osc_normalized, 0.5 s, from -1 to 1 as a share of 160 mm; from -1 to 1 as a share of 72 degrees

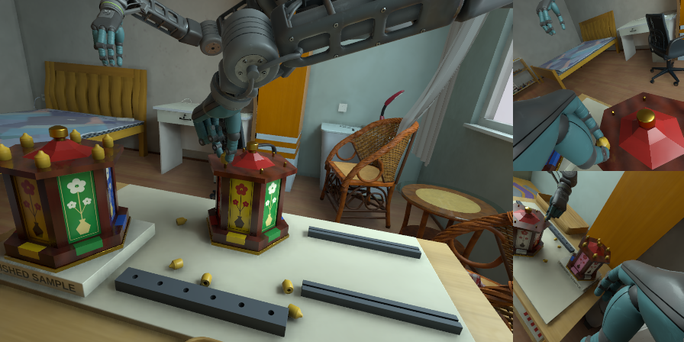R 571 -339 1146, 0 0 -100, 50 87 0, 63, tips 15 8 124, 23 86 125, 6 86 126, -10 40 66. L 473 140 993, -23 -10 -97, -18 98 -6, 4, tips 15 -34 124, 15 -61 125, 7 -45 63, -10 -42 56. Base. Camera 727 579 1143, -57 -75 -34, -81 58 8

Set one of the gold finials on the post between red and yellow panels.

[0.000, 0.000, 0.000, 0.000, 0.000, 0.000, -0.31, 0.000, 0.000, 0.000, 0.000, 0.000, 0.000, 0.000, 0.000, 0.000, 0.000, 0.000, 0.000, -0.002, 0.000, -0.039, 0.000, 0.000, 0.000, 1.00, 0.000, 0.000, 0.000, 0.000, 0.000, 0.000, 0.000, 0.000, 0.000, 0.000, 0.000, 0.000, 0.000, 0.000, 0.000]
